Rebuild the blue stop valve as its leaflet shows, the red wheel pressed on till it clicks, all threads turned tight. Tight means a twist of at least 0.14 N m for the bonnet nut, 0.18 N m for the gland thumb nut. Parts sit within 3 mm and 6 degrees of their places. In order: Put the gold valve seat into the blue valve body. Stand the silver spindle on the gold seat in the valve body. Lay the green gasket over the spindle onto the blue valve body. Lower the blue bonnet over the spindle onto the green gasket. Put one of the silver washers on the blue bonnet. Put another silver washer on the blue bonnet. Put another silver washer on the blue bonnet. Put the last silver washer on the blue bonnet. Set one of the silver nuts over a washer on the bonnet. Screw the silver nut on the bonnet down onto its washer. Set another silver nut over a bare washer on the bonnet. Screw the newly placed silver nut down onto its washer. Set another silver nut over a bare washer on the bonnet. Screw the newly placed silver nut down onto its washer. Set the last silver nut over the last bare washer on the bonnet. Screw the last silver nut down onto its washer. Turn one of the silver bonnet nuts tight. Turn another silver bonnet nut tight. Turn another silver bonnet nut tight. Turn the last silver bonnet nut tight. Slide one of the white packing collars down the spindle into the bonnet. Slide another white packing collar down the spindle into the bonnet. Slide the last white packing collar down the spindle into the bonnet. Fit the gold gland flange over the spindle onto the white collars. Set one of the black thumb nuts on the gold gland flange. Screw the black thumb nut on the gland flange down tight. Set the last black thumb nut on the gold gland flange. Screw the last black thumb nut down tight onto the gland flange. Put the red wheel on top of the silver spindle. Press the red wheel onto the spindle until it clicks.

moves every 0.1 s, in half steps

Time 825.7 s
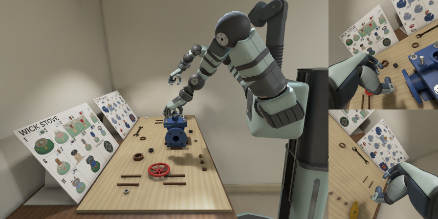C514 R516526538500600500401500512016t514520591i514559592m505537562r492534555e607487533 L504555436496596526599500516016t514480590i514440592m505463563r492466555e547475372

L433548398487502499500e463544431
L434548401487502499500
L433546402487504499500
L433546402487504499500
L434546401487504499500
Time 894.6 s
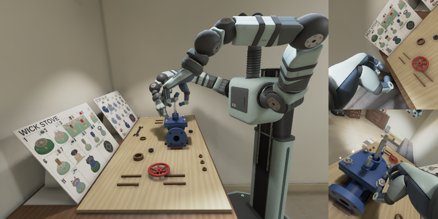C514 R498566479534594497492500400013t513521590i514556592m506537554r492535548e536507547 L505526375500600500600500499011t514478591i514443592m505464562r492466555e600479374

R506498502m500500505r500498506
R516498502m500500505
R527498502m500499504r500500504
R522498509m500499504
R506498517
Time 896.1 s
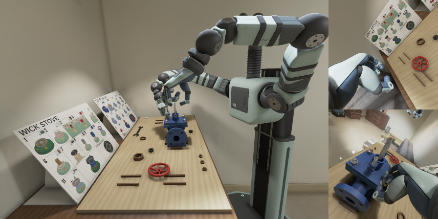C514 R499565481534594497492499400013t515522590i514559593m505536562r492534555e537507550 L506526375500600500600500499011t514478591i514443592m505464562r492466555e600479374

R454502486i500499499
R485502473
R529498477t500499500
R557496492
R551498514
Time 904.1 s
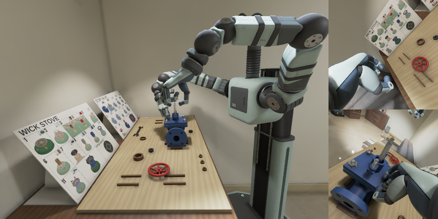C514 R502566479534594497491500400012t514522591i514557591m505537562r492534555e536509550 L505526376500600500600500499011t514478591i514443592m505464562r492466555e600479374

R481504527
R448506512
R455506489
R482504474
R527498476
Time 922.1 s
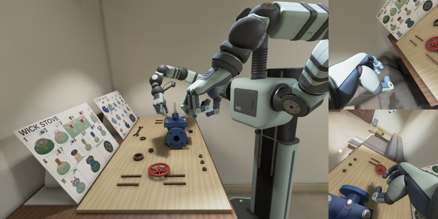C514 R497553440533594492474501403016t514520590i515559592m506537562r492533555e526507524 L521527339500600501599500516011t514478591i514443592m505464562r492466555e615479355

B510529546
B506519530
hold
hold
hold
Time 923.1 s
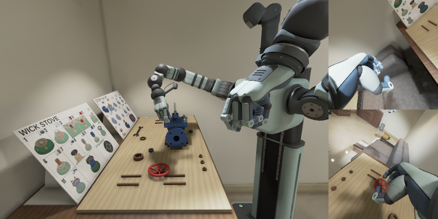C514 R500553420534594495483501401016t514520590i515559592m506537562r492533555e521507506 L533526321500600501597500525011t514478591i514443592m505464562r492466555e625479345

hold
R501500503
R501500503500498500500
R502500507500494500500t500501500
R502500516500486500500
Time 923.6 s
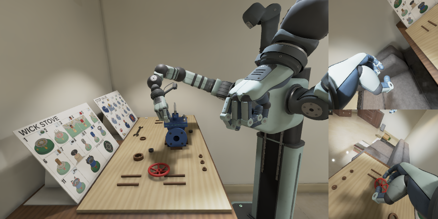C514 R500553421534594496485501401015t514520590i515559592m506537562r492533555e521507506 L533526322500600500597500525011t514478591i514443592m505464562r492466555e625479345

R499500530500474500500
R498504542500462500500
R496506552500452500500
R497506557500448500500
R496506559500446500500
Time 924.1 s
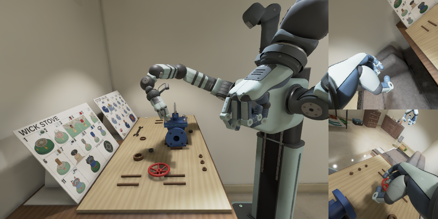C514 R499554433533594508522500402015t514520590i515559592m506537562r492533555e522502502 L533526322500600500597500525011t514478591i514443592m505464562r492466555e625479345

R498506559500444500500
R498506559500444500500
R498506559500446500500
R498506559500446500500
R498506559500450500500
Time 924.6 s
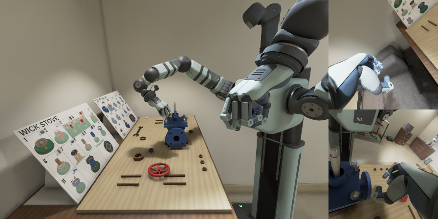C514 R497556449525594523568500426015t514520590i515559592m506537562r492533555e527492487 L533526322500600500597500525011t514478591i514443592m505464562r492466555e625479345

R497510551501460498500
R498518542503474499500
R498526532502488501500
R497526523500496500500
R499516514
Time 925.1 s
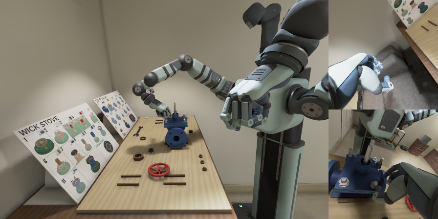C514 R496561459520594528582500443015t514520590i515559592m506537562r492533555e527491483 L533526322500600500597500525011t514478591i514443592m505464562r492466555e625479345

hold
hold
hold
hold
R509508504499500502500
R515518506
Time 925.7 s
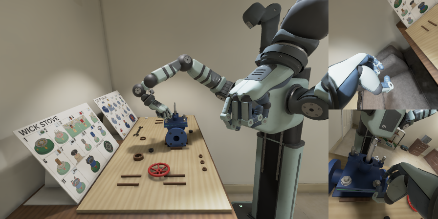C514 R496562460519594528582500443015t514520590i515559592m506537562r492533555e527491484 L533526322500600500597500525011t514478591i514443592m505464562r492466555e625479345

R511522504
R504522501
R502514501
hold
R502500501
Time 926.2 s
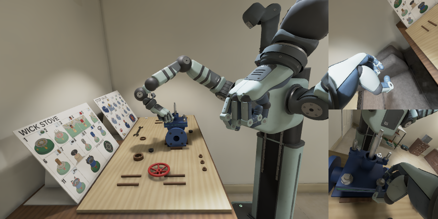C514 R497567460519594528582500443015t514520590i515559592m506537562r492533555e526493485 L533526322500600500597500525011t514478591i514443592m505464562r492466555e625479345

hold
Rt500501500i500498500
R501498503t500504500i500495500
R501498503500502500500i500495500
R503498503500504500500t500504500i500495500
R503498503500504500500i500495500
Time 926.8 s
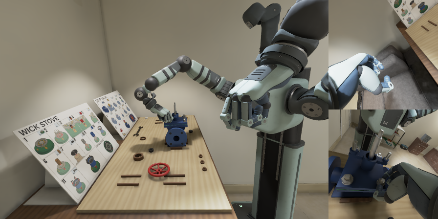C514 R497567461520594528581500441008t514524590i515553592m506537562r492533555e526493486 L533526322500600500597500525011t514478591i514443592m505464562r492466555e625479345

R501498503500504500500t500497500i501495500
R501498503500508500500t500503498i501494497
R501498503500512500500t502516492i504484489m500500498r500501498
R501498503500518500500t504527484i506476479m500500497r500500497
R501498503500526500500t505528481i507474477
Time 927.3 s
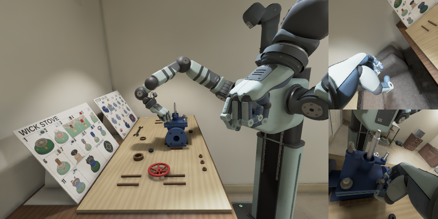C514 R497567460523594525573500432006t514525590i515551592m506537560r492534553e526493490 L533526322500600500597500525011t514478591i514443592m505464562r492466555e625479345

R501500503500532500500t505529479i507473475m500500497r500500498
R501500503500536500500m500500497r500500498
R501500503500538500500i507472475r500500498
R502500501499538502500m500500497r500500498e497526557
R502500501499536502500
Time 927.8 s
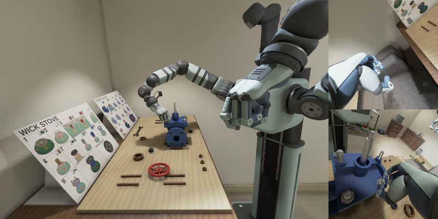C514 R497567461530594516546501411004t510528589i516552592m506537556r492534550e526497505 L533526322500600500597500525011t514478591i514443592m505464562r492466555e625479345

R500500500500536500500i507471474m500500498r500501498
R501500498500538500500m500500498
R501500498500538500500
R499500497500538500500
R499500497499538502500t511526480i507471473m500501499r500501499
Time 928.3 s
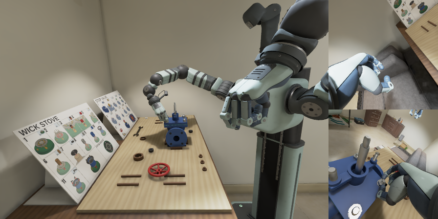C514 R498567461534594505513500401004t508528589i516553593m506537554r492535548e528504521 L533526322500600500597500525011t514478591i514443592m505464562r492466555e625479345

R499500497499538502500
R497500497499540502500
R497500497500540500500
R499500497500540500500
R497500497499538502500
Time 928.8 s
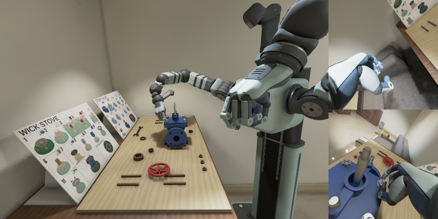C514 R498567461534594493478500402004t506529589i516553593m506538553r492536547e533511534 L533526322500600500597500525011t514478591i514443592m505464562r492466555e625479345

R497500497499528502500
R497500497499520502500
R495500496500516500500t515526480i507471471r500501499
R495500496500516500500
R495500496499514502500
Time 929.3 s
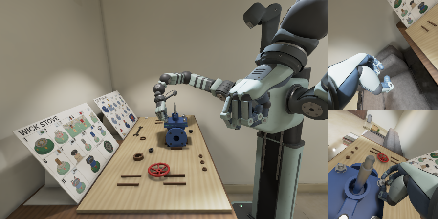C514 R498567461532594487463500407004t506529589i516553593m506538553r492536547e536515539 L533526322500600500597500525011t514478591i514443592m505464562r492466555e624479345

R497500497499514502500
R497500497500516500500
R497500497500516500500
R497500497499514502500t516527479i507471472
R494500498499514502500
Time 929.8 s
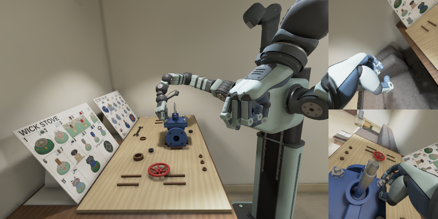C514 R498567461530594484453500412004t505529589i516553593m506538553r492536547e538517541 L533526322500600500597500525011t514478591i514443592m505464562r492466555e624479345

R494500498500516500500
R494500498500516500500
hold
hold
R500500500500500500500
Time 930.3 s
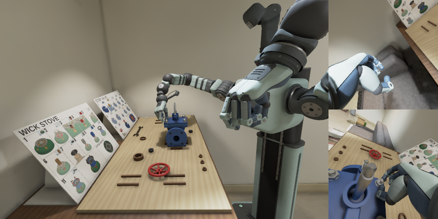C514 R496567461529594481446500416003t511528590i515551591m506538553r492536547e539518543 L533526322500600500597500525011t514478591i514443592m505464562r492466555e624479345

Rt513528477i508472475
Rt511527478i508474479
Rt509528477i508473478
Rt506528477i507472477
R519496490502494501500t504520486i505480487
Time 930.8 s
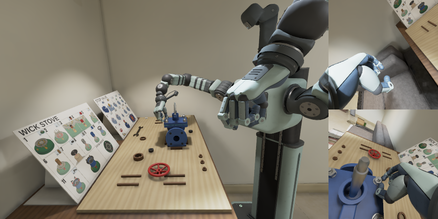C514 R495567462529594481446500416000t512531590i515550591m506538553r492536547e539518543 L532526323500600500597500525011t514478591i514443592m505464562r492466555e625479345

R516496487502482501500t501504497i501494497
R516496487502470501500t503497501i500500499
R518496488499464502500t503497501i500501499
R514498491500464500500t504498500i500502499
R508500497502468501500t503500499
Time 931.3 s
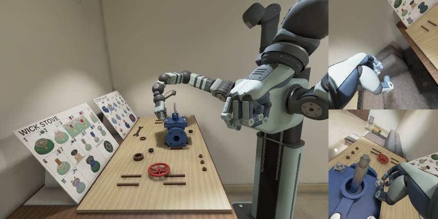C514 R497566460533594490469500405007t512526591i515552591m506538553r492536547e536514538 L533526322500600500597500525011t514478591i514443592m505464562r492466555e625479345

R503500497500474500500t504498498i500503499
R503500497500486500500t502493500i499507500m500499503r500499503
Rt502492501i499508501m500499506r500498505
Rt500495500i499504501m500498506r500498506
Rt500499500m500500505r500499505
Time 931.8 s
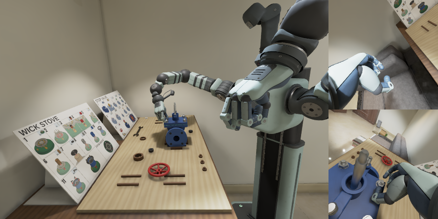C514 R497566460533594492478500403017t514518591i514559591m506536559r492534552e534512535 L533526322500600500597500525011t514478591i514443592m505464562r492466555e625479345

R502492501t500502499m500500504r500499504
R502476501t500506498i501495498m500501502r500500502
R502460501500504500500t500502500i500499500m500500502r500500502
R503454499502514501500t500500501i500501501
R504450500506528502500i500502501
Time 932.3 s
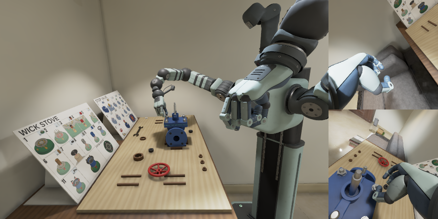C514 R497558460532594491470501405014t514521591i514558592m506536562r492534556e536509536 L533526322500600500597500525011t514478591i514443592m505464562r492466555e625479345

R504446501508540501500
R504442501508550501500
R504440500510554502500
R506442496510554502500
R508450490510554502500
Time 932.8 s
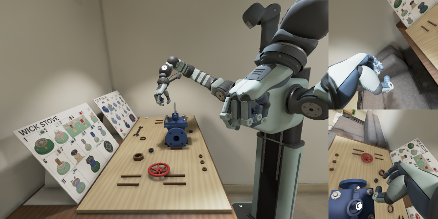C514 R497543460525596485430508429014t514520591i514558591m506536562r492534556e541504538 L533526322500600500597500525011t514478591i514443592m505464562r492466555e625479345

R512462485511554500500
R518472477511554500500e502456468
R523480470510554502500
R526492461510554502500
R530502458508554501500
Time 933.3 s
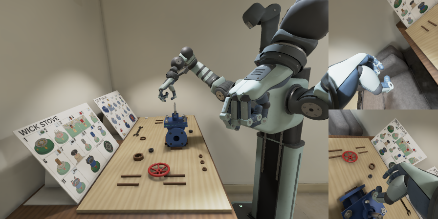C514 R502537452516597484404512474014t514520591i514558591m506536562r492534556e543491528 L533526322500600500597500525011t514478591i514443592m505464562r492466555e625479345

R534510462509554499500
R536512469509554499500e516436416
R538512485510554502500e533434416
R539512500510554502500e546440423
R539512516508556501500e551450432
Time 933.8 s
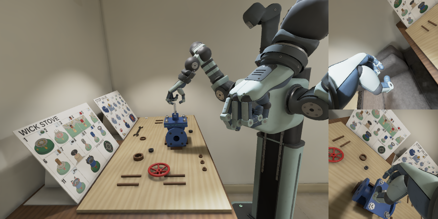C514 R512541447508599487404511525014t514520591i514558591m506536562r492534556e550474507 L533526322500600500597500525011t514478591i514443592m505464562r492466555e625479345

R538512528508556501500e547462441
R537514536511554500500e545470447
R534516539511554500500e538476448
R531520536510554502500e530482445
R527530530510554502500e512492442
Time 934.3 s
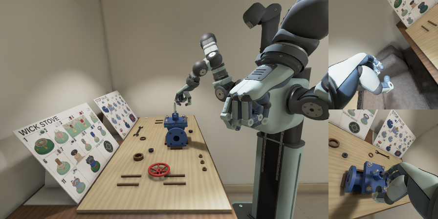C514 R520546456501600494429505570014t514520591i514558591m506536562r492534556e562465492 L533526322500600500597500525011t514478591i514443592m505464562r492466555e625479345

R518542520508552501500e494502433
R510550513509548499500e488508428
R505548509506536500500
R503544508504524501500
R504538510
